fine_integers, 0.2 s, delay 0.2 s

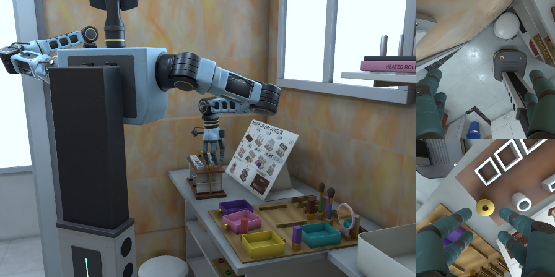R 388 -207 166, 0 -9 -100, 100 -6 0, 35, tips 19 -26 131, 19 26 131, -19 26 131, -19 -26 131. L 353 336 451, 0 0 -100, 0 -100 0, 112, tips 19 66 131, 19 -66 131, -19 -66 131, -19 66 131. Base. Camera -952 -696 568, 91 35 -21, 36 -93 -1
38829,-20669,16638,22450,21047,-976,3535,1865,-2571,13125,1857,2583,13138,-1857,2570,13099,-1857,-2619,13071,35300,33566,45065,31415,-6,-25,11170,1858,6609,13105,1857,-6612,13102,-1857,-6611,13102,-1857,6611,13102,0,0,0

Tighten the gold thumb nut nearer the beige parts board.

38779,-20623,14875,22412,21088,-960,3559,1869,-2566,13129,1857,2634,13137,-1857,2514,13075,-1857,-2574,13098,35300,33563,45065,31420,-6,-13,11170,1858,6609,13105,1857,-6612,13102,-1857,-6611,13102,-1857,6611,13102,2,-2,-1
